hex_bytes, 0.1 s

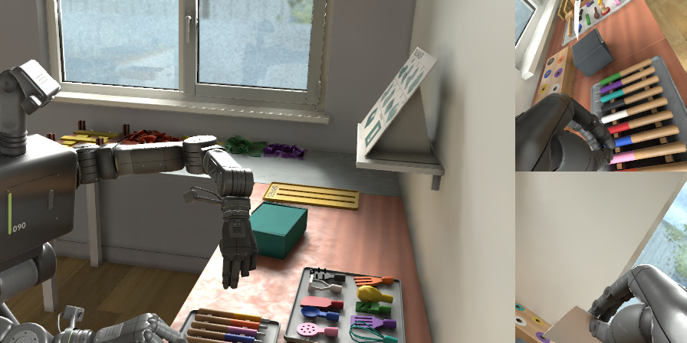R -90 532 699, 82 57 3, 57 -82 2, 0, tips 15 40 124, 23 51 125, 6 52 125, -10 41 57, -22 42 51. L -35 597 1062, -1 100 0, -14 -1 99, 0, tips 15 -41 124, 23 -50 125, 6 -50 125, -10 -41 61, -21 -40 55. Base. Camera 731, 1 30 95, 100 -4 0

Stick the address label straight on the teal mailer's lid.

800800800800800800FFF8008008008008008008008008007F480D7F3800800800800800800800800800FFD800800800800800800800800800800800800800800800800800800
